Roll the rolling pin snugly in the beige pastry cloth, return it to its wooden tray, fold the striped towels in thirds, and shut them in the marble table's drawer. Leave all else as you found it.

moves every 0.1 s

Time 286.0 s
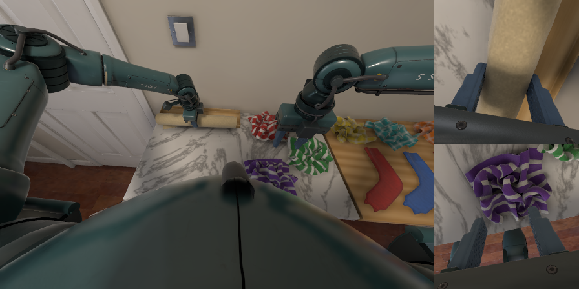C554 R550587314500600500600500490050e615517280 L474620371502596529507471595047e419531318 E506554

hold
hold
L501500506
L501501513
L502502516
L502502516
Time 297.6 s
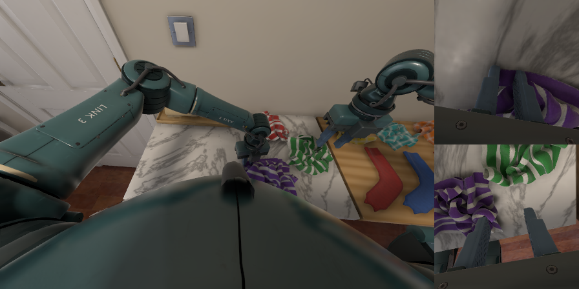C554 R583590315500600500599500490041e630525257 L530635325501600500599499516018e463545319 E506554

L499503500499500501497
hold
L499503500500500501500
L498503500500500501497
L498502500500500501497
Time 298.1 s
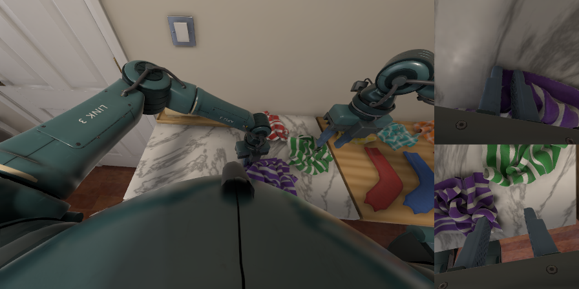C554 R583590315500600500599500490041e630525257 L530635325500600500599500516012e463545319 E506554

hold
hold
L499502500500500501496
hold
L499502500500500500497
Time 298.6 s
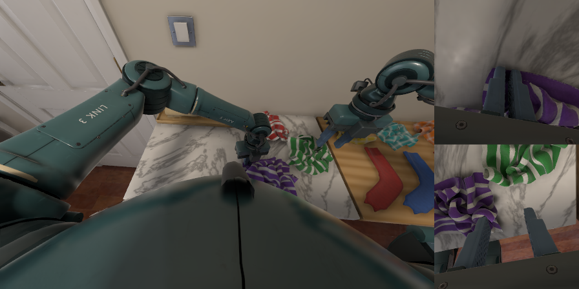C554 R583590315500600500599500490041e630525257 L530634325500600500599500516006e463545319 E506554

hold
hold
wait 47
L496498502
L493493504e496490502
L493490506e495488502
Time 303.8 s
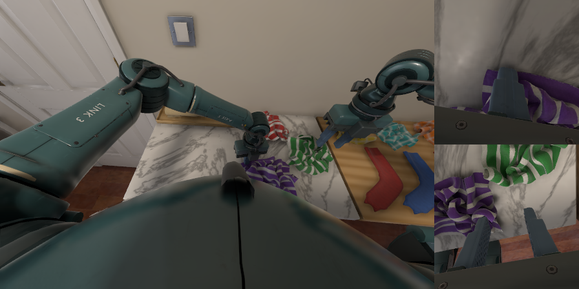C554 R583590315500600500599500490041e630525257 L528633325500600499599500516000e462543319 E506554

L494490505e495491502
L496494503e496498502
Re500501499
hold
hold
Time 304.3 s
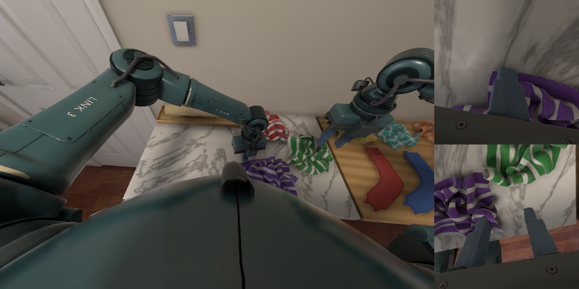C554 R583589315500600500599500490041e630525257 L526630327500600500599500516000e460541320 E506554

hold
hold
L500502495500498500500
L499504491500495500500
L499505489500494500500
